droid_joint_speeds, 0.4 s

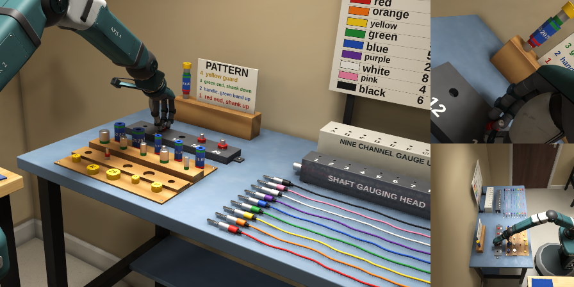R joints -7 46 79 14 -1, 762 106 35, 7 0 -100, 99 14 7, 12, tips 15 33 124, 24 60 126, 7 60 125. Torso joints 567. Base. Camera -227 -685 505, 79 49 -38, 55 -84 5

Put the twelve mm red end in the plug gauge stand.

[-0.01, -0.32, 0.15, 0.18, 0.00, 0.86, 0.000, -0.002, 0.003, 0.000, 0.002, 0.000, 0.000, 0.005, 0.000, 0.000, 0.000, 0.000, 0.000]
